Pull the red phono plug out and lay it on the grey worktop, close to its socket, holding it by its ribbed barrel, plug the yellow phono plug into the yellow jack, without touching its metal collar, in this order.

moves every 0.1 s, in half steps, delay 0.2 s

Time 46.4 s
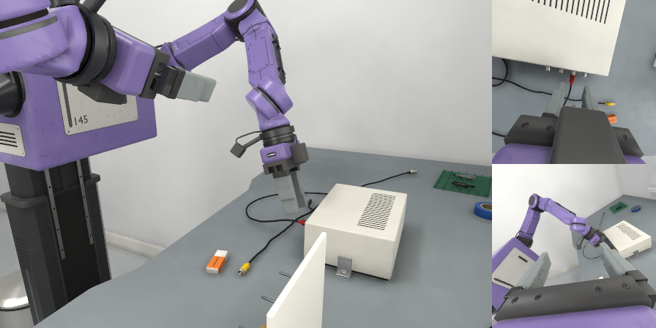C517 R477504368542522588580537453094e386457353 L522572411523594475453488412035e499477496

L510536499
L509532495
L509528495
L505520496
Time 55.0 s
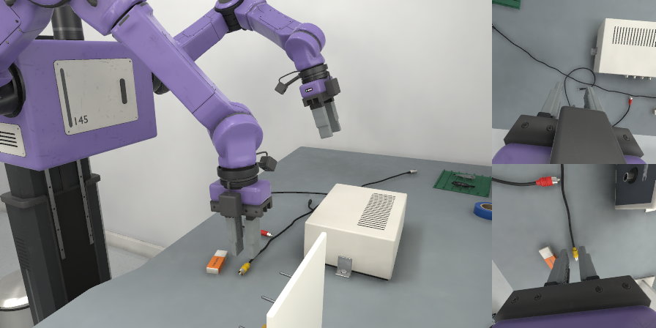C517 R497584389505600497589494456018e435471386 L549546462530595488445507417044e489468536

R500526500
hold
hold
R500500500500500500482
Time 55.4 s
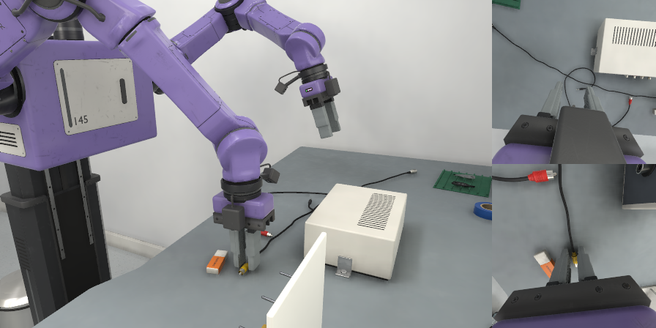C517 R497589389504600498589495455018e437474386 L549546462530595488445507417044e489468536

hold
hold
hold
hold
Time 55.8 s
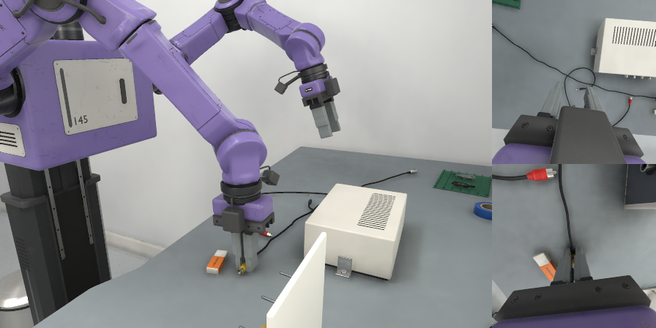C517 R497590389504600498589495455010e437475386 L549546462530595488445507417044e489468536

hold
hold
hold
hold
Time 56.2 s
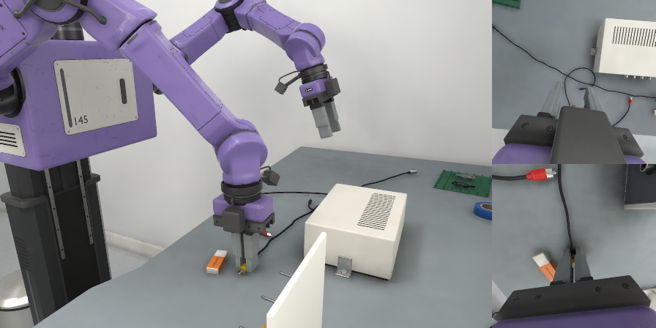C517 R497590389504600498589495455010e437475386 L549546462530595488445507417044e489468536

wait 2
R500482500
R498462501
R499436502499498498500e474460495
R498422507499492498500e467454495
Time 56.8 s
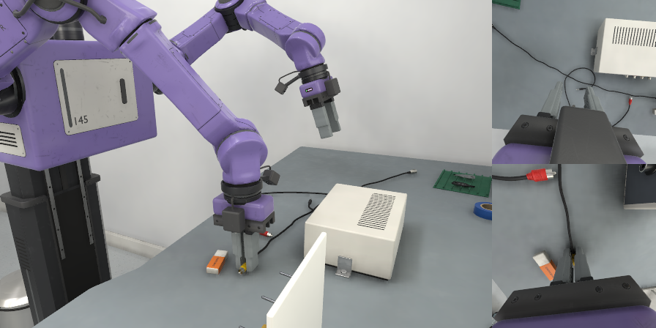C517 R497588389505600498589495455010e436473386 L549546462530595488445507417044e489468536

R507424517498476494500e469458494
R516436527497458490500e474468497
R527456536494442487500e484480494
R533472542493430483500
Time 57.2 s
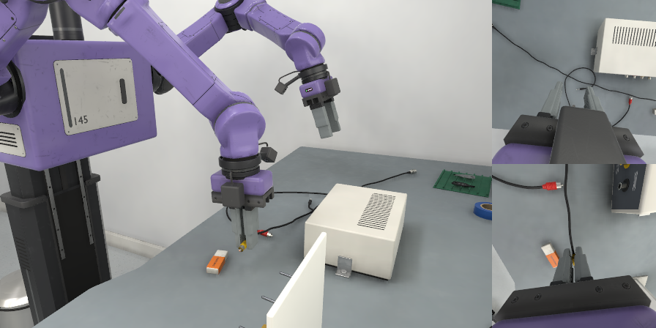C517 R498576391507600497593492464010e431467385 L549546462530595488445507417044e489468536

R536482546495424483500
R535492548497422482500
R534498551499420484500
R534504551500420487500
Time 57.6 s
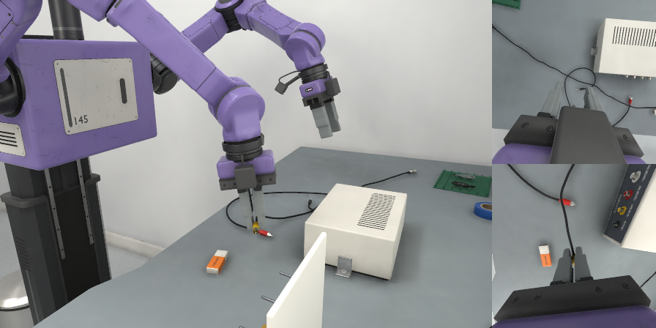C517 R503573398517599499599483502010e430466383 L549546462530595488445507417044e489468536

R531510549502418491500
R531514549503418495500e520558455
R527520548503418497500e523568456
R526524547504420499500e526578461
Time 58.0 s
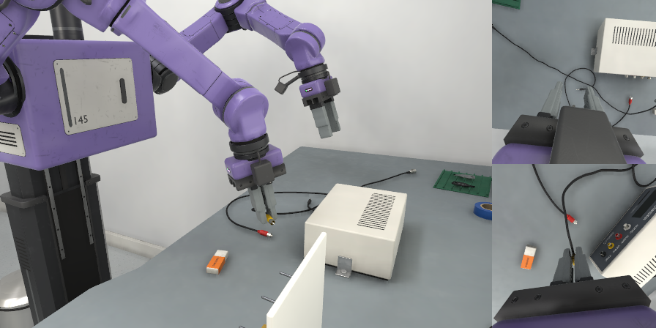C517 R509574407520597509585478549010e432472378 L549546462530595488445507417044e489468536

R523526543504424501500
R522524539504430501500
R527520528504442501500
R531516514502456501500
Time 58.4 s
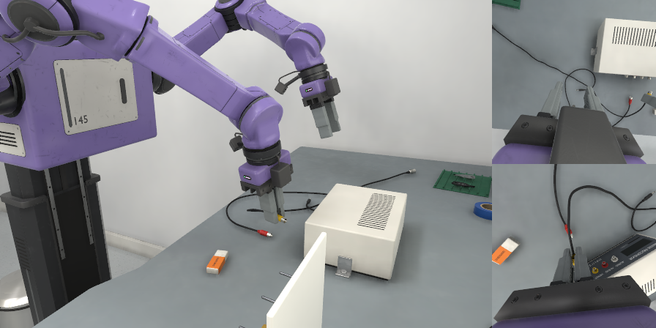C517 R512577413515597517562477575010e437484373 L549546462530595488445507417044e489468536

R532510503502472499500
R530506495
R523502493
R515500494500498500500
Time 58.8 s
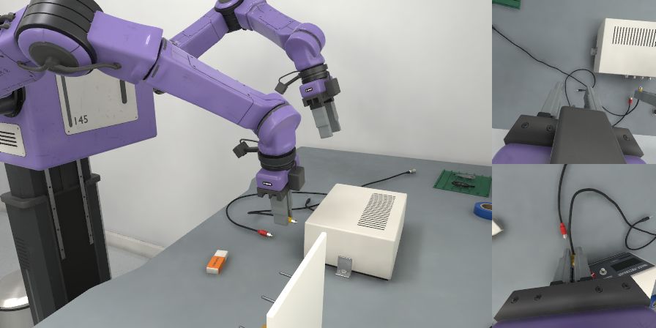C517 R517580414511597521546476586010e440492374 L549546462530595488445507417044e489468536

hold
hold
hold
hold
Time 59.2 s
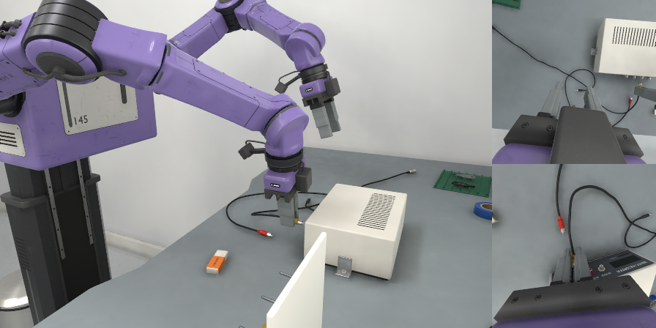C517 R519580413511597521545476586010e440493375 L549546462530595488445507417044e489468536

R505500496496500495500
R511500495495502491500
R514498492494502487500
R513498494495502489500
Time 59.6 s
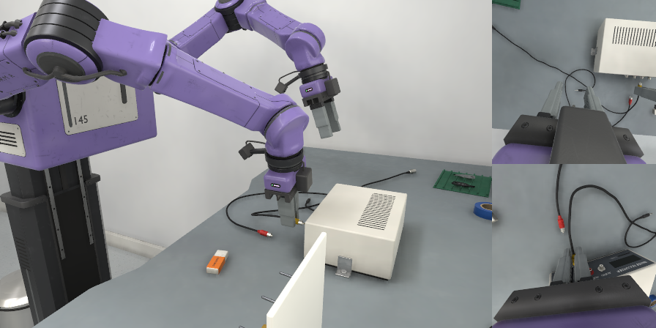C517 R520580413513597520545476586010e440493375 L549546462530595488445507417044e489468536

R509498495495502491500
R505500496
hold
hold
